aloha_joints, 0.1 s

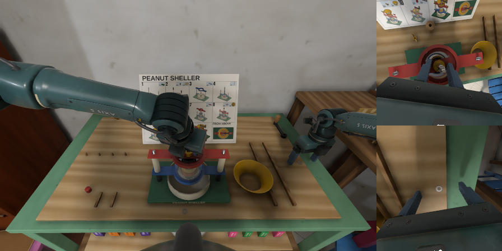R joints 89 53 -119 63 -76 63 -3, 520 -452 31, 0 0 -100, 16 -99 0, 92. L joints 103 21 -105 115 -109 69 78, 435 0 189, 40 -15 -91, -36 -93 0, 38. Torso joints 372. Base. Head 0 40. Camera 114 0 550, 77 0 -64, 0 -100 0
[1.791, 0.373, -1.825, 2.009, -1.896, 1.211, 1.358, 0.35, 1.546, 0.921, -2.082, 1.098, -1.322, 1.096, -0.044, 0.84, 0.372, 0.000, 0.000, 0.000, 0.001, 0.698]

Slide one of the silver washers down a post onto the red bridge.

[1.791, 0.373, -1.825, 2.009, -1.896, 1.211, 1.358, 0.35, 1.530, 0.914, -2.080, 1.086, -1.319, 1.086, -0.048, 0.81, 0.372, 0.000, 0.000, 0.000, 0.002, 0.699]
